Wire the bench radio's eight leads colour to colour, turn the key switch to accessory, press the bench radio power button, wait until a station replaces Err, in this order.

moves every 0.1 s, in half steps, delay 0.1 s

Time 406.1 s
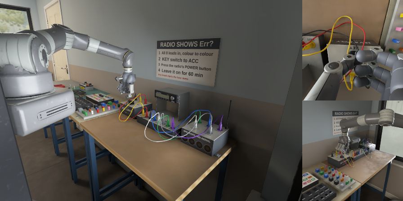C517 R463575531500600500431500572000t500513669i530514632m500514632r470514633e394483464

R555440537
R542452530
R519476517
R504494505
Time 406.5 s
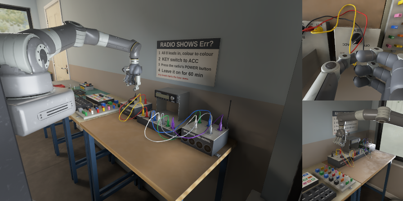C517 R475562538500600500431500573000t500501675i530514632m500514632r470514633e410480465

hold
hold
hold
hold
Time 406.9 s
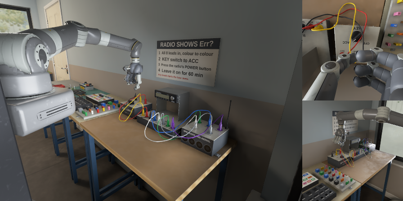C517 R475562538500600500431500573000t500501676i530514632m500514632r470514633e410480465

R497500500
hold
hold
hold
